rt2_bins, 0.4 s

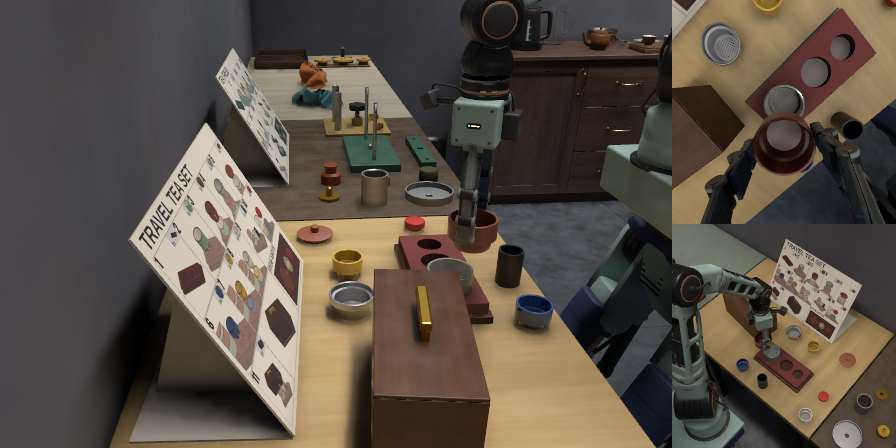R 400 96 159, -1 1 -100, -49 -87 0, 71. Base. Camera 659 846 518, -7 -90 -43, -100 8 0

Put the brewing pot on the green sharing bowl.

0 142 113 101 127 127 127 142 128 128 128
